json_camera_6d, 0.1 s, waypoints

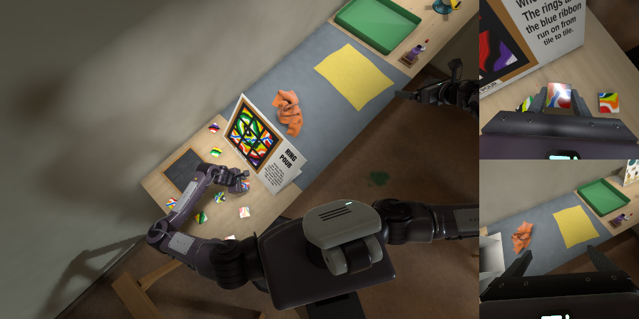R 627 -260 910, -19 -37 91, 94 -35 5, 110. L 23 121 1222, 48 25 84, 8 94 -32, 47. Base. Camera 1251, -5 -32 -95
{"right": {"position": [0.627, -0.260, 0.910], "rotation": [-0.297, -0.860, -0.415, 0.936, -0.349, 0.053], "gripper": 0.110}, "left": {"position": [0.023, 0.121, 1.222], "rotation": [0.873, -0.221, -0.435, 0.079, 0.944, -0.321], "gripper": 0.047}, "base": [0.000, 0.000, 0.000]}

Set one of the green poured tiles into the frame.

{"right": {"position": [0.627, -0.260, 0.910], "rotation": [-0.297, -0.859, -0.416, 0.936, -0.349, 0.052], "gripper": 0.110}, "left": {"position": [-0.003, 0.103, 1.217], "rotation": [0.825, -0.424, -0.374, 0.312, 0.893, -0.325], "gripper": 0.042}, "base": [0.000, 0.000, 0.000]}
